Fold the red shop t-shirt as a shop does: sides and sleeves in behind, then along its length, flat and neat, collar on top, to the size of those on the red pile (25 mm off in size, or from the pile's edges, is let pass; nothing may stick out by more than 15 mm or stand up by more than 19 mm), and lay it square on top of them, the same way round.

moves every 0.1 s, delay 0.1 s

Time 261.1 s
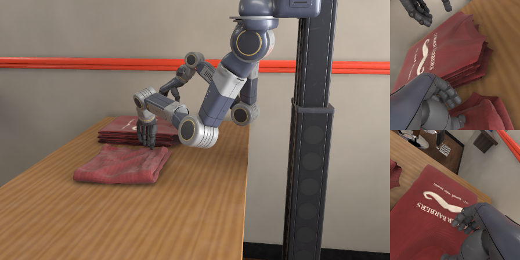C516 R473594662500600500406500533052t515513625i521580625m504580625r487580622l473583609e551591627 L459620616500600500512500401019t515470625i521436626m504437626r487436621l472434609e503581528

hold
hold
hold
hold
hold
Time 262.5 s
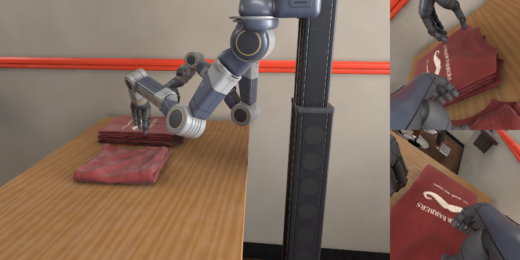C516 R473594662500600500406500533052t515513625i521580625m504580625r487580622l473583609e551591627 L449601616499600500500500400052t515487625i521420626m504420626r487420622l472418609e492572532

L467479487500506500500
L464482484500506500500
L463486483500506500500
L463490482500505500500
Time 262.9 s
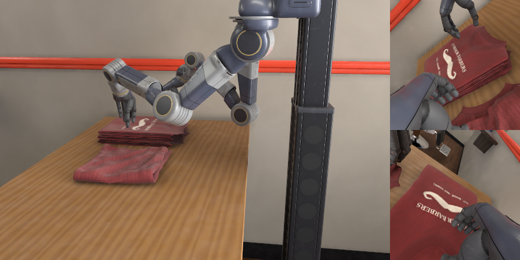C516 R473594662500600500406500533052t515513625i521580625m504580625r487580622l473583609e551591627 L434594610500600500492500400052t515487624i521420626m504419626r487420622l472417609e483562533

L467494484500504500500
L474497486500503500500
L486498492
hold
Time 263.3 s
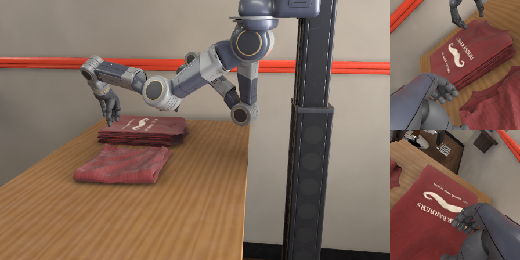C516 R473594662500600500406500533052t515513625i521580625m504580625r487580622l473583609e551591627 L423593605500600500487500401052t515487624i521420626m504419626r487420622l472417609e477553535

hold
L502500499
hold
hold
hold
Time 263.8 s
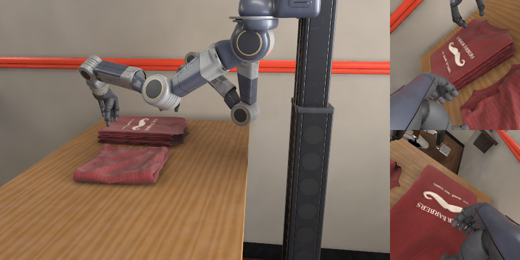C516 R473594662500600500406500533052t515513625i521580625m504580625r487580622l473583609e551591627 L423593605500600500488500401052t515487624i521420626m504419626r487420622l472417609e477553535

L501500498
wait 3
L501499499
R500499499 L501499498 B500500499
R498499498 L500499497 B500500497
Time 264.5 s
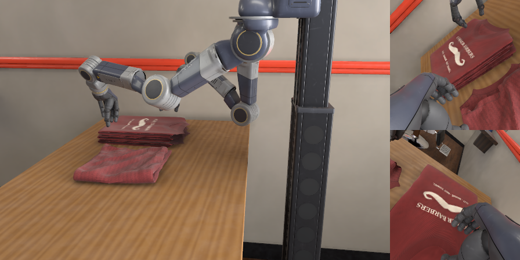C516 R472594662500600500406500533052t515513625i521580625m504580625r487580622l473583609e551591627 L423593605500600500487500401052t515487624i521420626m504419626r487420622l472417609e477553535

R497500497500499500500 L500499495500499500500 B500500496
R497500496 L499499494 B500501494
R497499495500498500500 L499500493501498500500 B499501493
R496499494 L499499492501498500500 B499501492
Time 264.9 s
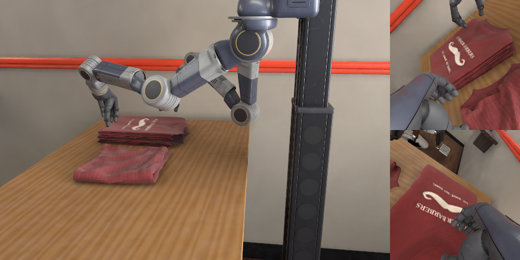C516 R472594662500600500406500533052t515513625i521580625m504580625r487580622l473583609e551591628 L423593605500600500488500401052t515487624i521420626m504419626r487420622l472417609e477554535

R494499494500498500500 L499499490500498500500 B499501491
R493499494500498500500 L498499490500498500500 B500502489
R492500493500498501500 L497500489500498500500 B499502488
R491500492501497501500 L497499488500497500500 B499502487
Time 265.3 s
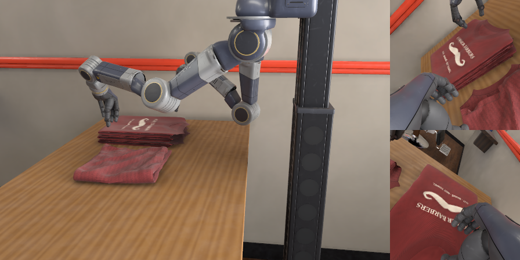C516 R472594662500600500406500533052t515513625i521580625m504580625r487580622l473583609e552591629 L423593605500600500488500401052t515487624i521420626m504419626r487420622l472417609e476556534

R492499491501497500500 L497499486500497500500 B499502486
R491499491500497500500 L497499486500497500500 B499502484
R489499491500497500500 L496499485500497500500 B499502483
R489499491500496500500 L496499484500497500500 B499502482
